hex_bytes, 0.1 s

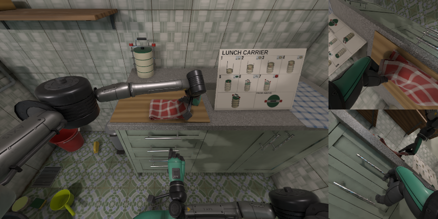R 36 601 275, 0 63 77, 0 -77 63, 31, tips 15 15 125, 15 78 125, 6 43 74, -10 40 66, -21 39 60. L 87 376 454, -49 58 65, -83 -53 -15, 0, tips 14 -40 126, 16 -55 126, 6 -45 63, -11 -43 56, -22 -42 51. Base. Head 0 40. Camera 1362, 0 69 72, 100 0 0

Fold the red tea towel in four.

800800800800800800ADB80080080080080080080080080080080080080080080081F7CA80E7F27FE80DFFF800800800800800800800800800800800800800800800800800800800800
